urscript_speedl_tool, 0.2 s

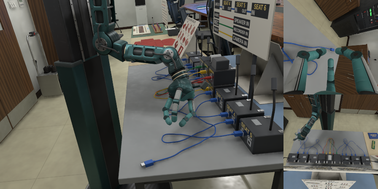R 71 398 621, -32 58 -75, -89 -46 2, 30, tips 0 -23 152, 20 12 153, -20 12 152. Base. Camera 508, -4 43 90, 99 10 0

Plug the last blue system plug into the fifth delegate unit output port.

speedl(in_tool([0.032, 0.075, 0.082, -0.45, -0.24, 0.46]), a=5)
rq_move(203)
set_thumb([0.000, 0.000, 0.000])
set_index([0.000, 0.000, 0.000])
set_middle([0.000, 0.000, 0.000])
set_base([0.000, 0.000, 0.00])
